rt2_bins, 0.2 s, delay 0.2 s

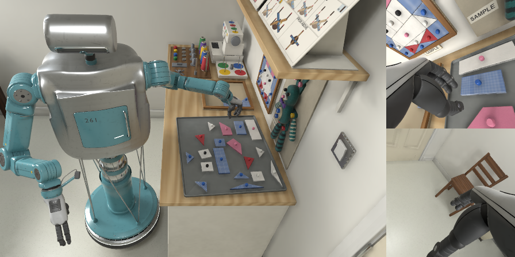R 423 -185 47, 0 0 -100, 100 0 0, 96, tips 15 -12 123, 21 106 124, 4 106 125. L 22 656 77, 0 1 -100, 31 -95 -1, 28, tips 15 -25 125, 24 -68 126, 6 -68 125. Base. Camera 1007 38 986, -69 28 -67, 32 95 6

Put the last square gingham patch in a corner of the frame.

0 128 128 128 128 128 128 0 128 128 128 128 128 128 128 128 128 156 100 125 128 128 128 182 128 128 128 128 128 128 128 128 128 128 128 128
